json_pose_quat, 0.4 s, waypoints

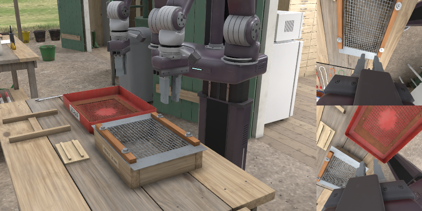R 329 -149 218, 1 2 -100, -84 -55 -2, 26. L 424 191 219, 2 -1 -100, -97 22 -2, 26. Base. Camera 1098 819 532, -66 -67 -34, -71 71 0
{"right": {"position": [0.329, -0.149, 0.218], "rotation": [0.011, -0.880, 0.476, 0.000], "gripper": 0.026}, "left": {"position": [0.424, 0.191, 0.219], "rotation": [0.006, -0.624, 0.782, -0.008], "gripper": 0.026}, "base": [0.000, 0.000, 0.000]}

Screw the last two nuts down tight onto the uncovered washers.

{"right": {"position": [0.332, -0.200, 0.238], "rotation": [0.004, -0.880, 0.476, -0.002]}, "left": {"position": [0.386, 0.200, 0.239], "rotation": [0.003, -0.624, 0.782, -0.005]}}
